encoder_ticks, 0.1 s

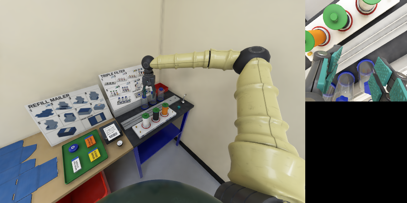R joints 117 42 65 102 109 80 -97, 745 -178 1027, 0 0 -100, 48 88 0, 56. Torso joints 605. Base. Head -16 39. Camera 133 -24 1465, 75 -22 -63, -28 -96 0
3382,2525,2790,3211,3286,2963,946,56,605,0,0,2048,1862,2491

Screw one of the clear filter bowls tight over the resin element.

3351,2514,2794,3133,3273,2967,775,56,605,0,0,2048,1862,2491
